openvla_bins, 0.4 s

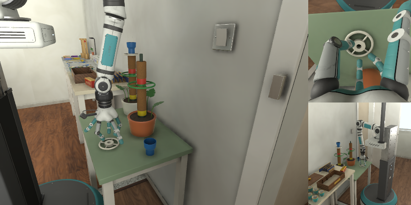R -222 155 865, -1 94 35, 48 -31 82, 50, tips 0 -34 146, 109 -35 133, 19 27 147, -19 27 147, -112 -36 130. Camera 510, 1 -93 -36

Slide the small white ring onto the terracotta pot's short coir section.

128 131 129 128 129 128 82 128 128 128 128 128 128 128 128 128 128 128 128 128 128 128
